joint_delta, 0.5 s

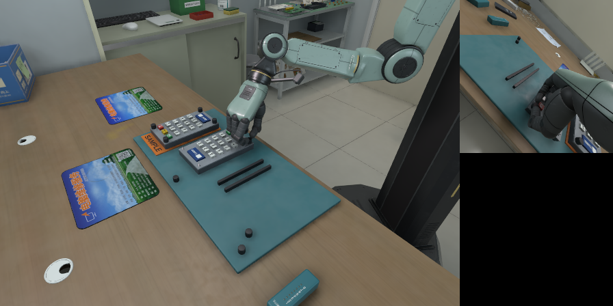R joints 8 3 99 29 -79 -52, 554 44 39, 1 0 -100, 71 70 0, 4, tips 22 40 129, 24 73 131, 8 52 89, -13 49 79. Torso joints 670. Base. Camera 656 705 522, -6 -78 -62, -100 9 -2

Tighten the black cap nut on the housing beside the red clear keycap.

R506641314583269093501t500500500i500500500m500500500r500500500 B500500500
